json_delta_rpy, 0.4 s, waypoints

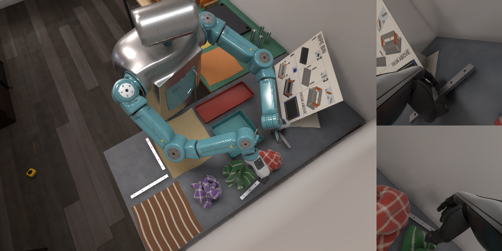R 660 -80 875, 6 -2 -100, 97 -25 7, 46, tips 15 10 126, 19 86 127, 5 56 113. L 623 211 772, 0 0 -100, -36 -93 0, 4, tips 18 -32 107, 20 -57 108, 6 -45 63. Base. Camera 605 -402 1781, -32 30 -90, 74 67 -5

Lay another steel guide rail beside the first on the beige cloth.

{"right": {"position": {"x": 0.4, "y": 0.0, "z": -0.1}, "grip": 0.75, "thumb": {"thumb_x": 0.0, "thumb_y": -22.5, "thumb_z": -3.1}, "index": {"index_x": -4.2, "index_y": 19.2, "index_z": -4.0}, "middle": {"middle_x": 1.4, "middle_y": -13.1, "middle_z": -38.6}}, "left": {"position": {"x": -0.1, "y": -0.1, "z": 0.6}, "rotation": {"roll": 0.2, "pitch": 0.1, "yaw": -0.4}, "grip": 0.00, "thumb": {"thumb_x": -0.3, "thumb_y": -2.1, "thumb_z": -2.0}, "index": {"index_x": 0.1, "index_y": 6.2, "index_z": -3.4}, "middle": {"middle_x": 0.0, "middle_y": 0.0, "middle_z": -0.1}}, "base": {"forward": -0.1, "left": -0.2, "turn_left": 0.0}}
